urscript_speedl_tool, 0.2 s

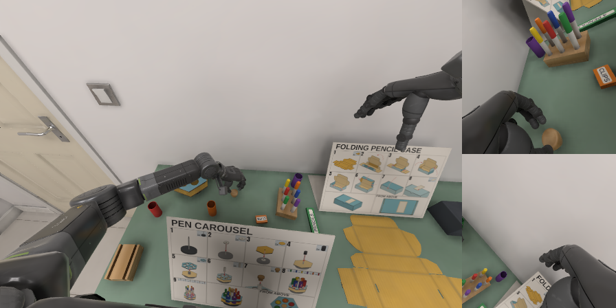R 335 231 305, 0 100 0, -17 0 98, 96, tips 15 -12 123, 21 106 124, 4 106 125, -13 107 122, -28 104 102. L 14 632 398, 0 100 0, -90 0 -43, 31, tips 15 -24 125, 24 -69 125, 7 -70 125, -10 -40 66, -22 -40 59. Base. Head 5 46. Camera 690, 0 72 69, 100 0 0

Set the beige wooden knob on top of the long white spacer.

speedl(in_tool([0.000, 0.000, 0.000, 0.00, 0.00, 0.00]), a=5) # right
rq_move(0) # right
set_thumb([0.000, 0.000, 0.000]) # right
set_index([0.000, 0.000, 0.000]) # right
set_middle([0.000, 0.000, 0.000]) # right
set_ring([0.000, 0.000, 0.000]) # right
set_little([0.000, 0.000, 0.000]) # right
speedl(in_tool([0.000, 0.000, 0.000, 0.00, 0.00, 0.00]), a=5) # left
rq_move(136) # left
set_thumb([-0.001, 0.041, 0.000]) # left
set_index([0.000, -0.040, 0.000]) # left
set_middle([-0.005, -0.035, 0.000]) # left
set_ring([0.000, 0.000, 0.000]) # left
set_little([0.000, 0.000, 0.000]) # left
set_base([0.000, 0.000, 0.00])
set_head([0.00, 0.00])
